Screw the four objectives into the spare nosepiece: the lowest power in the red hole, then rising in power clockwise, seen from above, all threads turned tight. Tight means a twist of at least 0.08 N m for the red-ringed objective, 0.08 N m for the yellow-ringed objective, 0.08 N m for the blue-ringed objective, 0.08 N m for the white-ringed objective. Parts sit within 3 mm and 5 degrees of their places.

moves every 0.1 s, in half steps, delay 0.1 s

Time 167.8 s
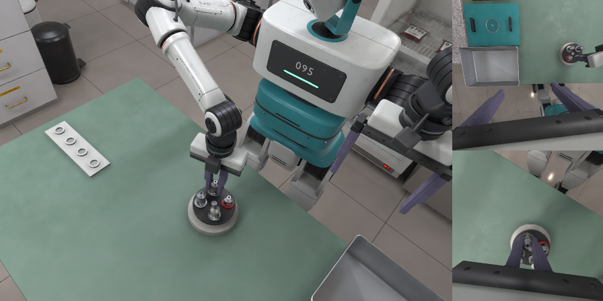C551 R513686368500600499582500443022e475591427 L583623335500600500419500558128e652584341

R500500504502606500500
R500500504500606500500e520472498
R500500504500606500500
R500500504500606500500
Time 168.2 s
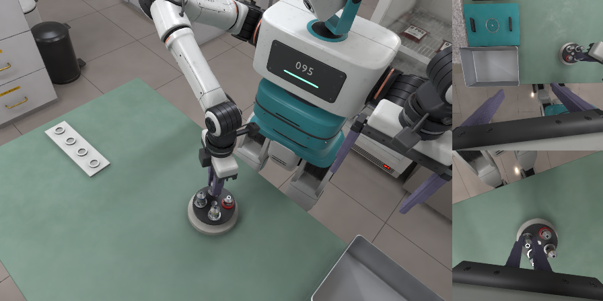C551 R513686368500600500525500403022e477587427 L583623335500600500419500558128e652584341

R500500502500600500500
R500500502500564500500
R500500502500524500500
hold
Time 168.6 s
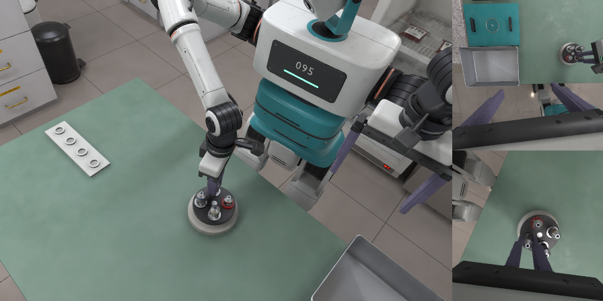C551 R513686369500600500461500408023e481582426 L583623335500600500419500558128e653584341

hold
R500500502500502500514
hold
hold
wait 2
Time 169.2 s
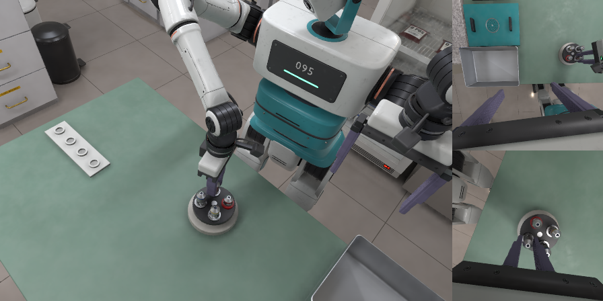C551 R513686369500600500459500409037e481582426 L583623335500600500419500558128e653584341

hold
R500492500
R500478500
R502458500
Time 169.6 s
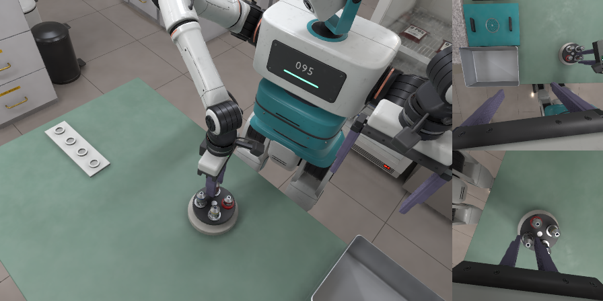C551 R513685369499600500459500409036e481582427 L583623335500600500419500558128e653584341

R502438500
R508420506
R522408520
R534414532
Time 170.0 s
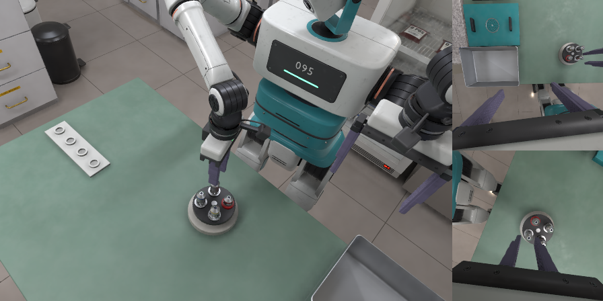C551 R515670370500600499459499409036e482576431 L583623335500600500419500558128e653584341

R541434537
R538458533
R530474526
R518484516
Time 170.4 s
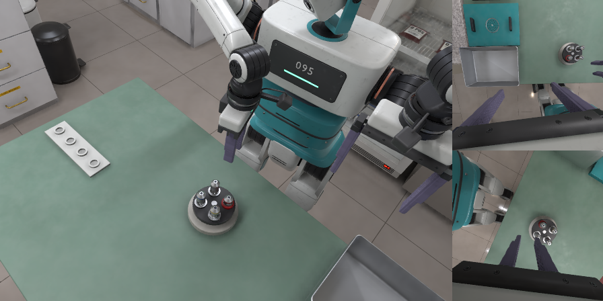C551 R523656377499600499459499409036e485568439 L583623335500600500419500558128e653584341

hold
hold
R500500498
hold
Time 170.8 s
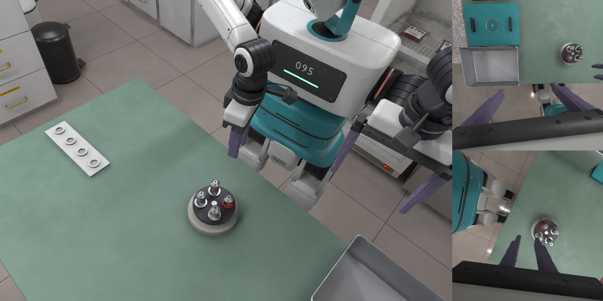C551 R525655379500600500459500409036e486567440 L583623335500600500419500558128e653584341

hold
hold
hold
hold
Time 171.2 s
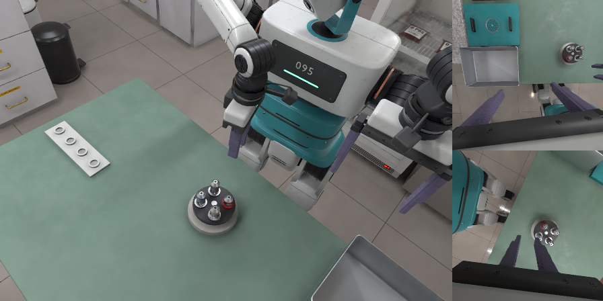C551 R525655379500600500459500409036e486567440 L583623335500600500419500558128e653584341

hold
hold
hold
hold
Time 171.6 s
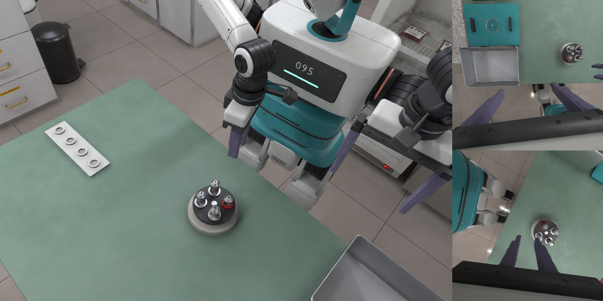C551 R525655379500600500459500409036e486567440 L583623335500600500419500558128e653584341

done
